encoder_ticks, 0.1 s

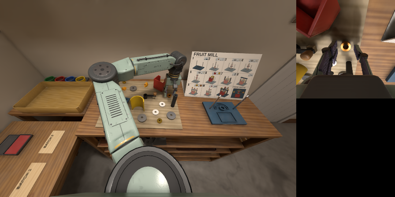R joints -33 103 92 99 -102 -86 -65, 719 -150 845, 0 0 -100, 0 -100 0, 48. Torso joints 611. Base. Head 0 49. Camera 234 0 1338, 66 0 -75, 0 -100 0
1669,3215,3093,3180,884,1067,1305,48,611,0,0,2048,2049,2601

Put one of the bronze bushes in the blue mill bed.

1670,3212,3096,3181,888,1070,1303,22,611,0,0,2048,2049,2600
